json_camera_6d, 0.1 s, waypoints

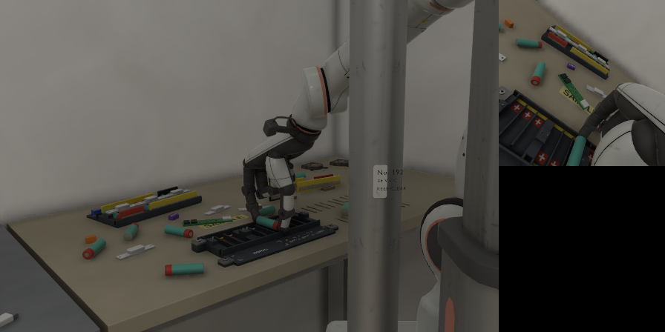R 39 103 1009, 3 98 21, -62 -15 77, 41, tips 21 24 177, 21 107 178, 9 64 89, -14 61 80, -31 60 72. Base. Camera 1149, -3 -98 -21
{"arm": {"position": [0.039, 0.103, 1.009], "rotation": [-0.787, 0.155, -0.598, -0.617, -0.148, 0.773], "gripper": 0.041, "thumb": [0.021, 0.024, 0.177], "index": [0.021, 0.107, 0.178], "middle": [0.009, 0.064, 0.089], "ring": [-0.014, 0.061, 0.080], "little": [-0.031, 0.060, 0.072]}, "base": [0.000, 0.000, 0.000]}

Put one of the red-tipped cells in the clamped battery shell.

{"arm": {"position": [0.039, 0.097, 1.008], "rotation": [-0.786, 0.155, -0.598, -0.617, -0.147, 0.773], "gripper": 0.044, "thumb": [0.021, 0.021, 0.177], "index": [0.021, 0.110, 0.178], "middle": [0.009, 0.064, 0.090], "ring": [-0.014, 0.062, 0.079], "little": [-0.030, 0.059, 0.073]}, "base": [0.000, 0.000, 0.000]}
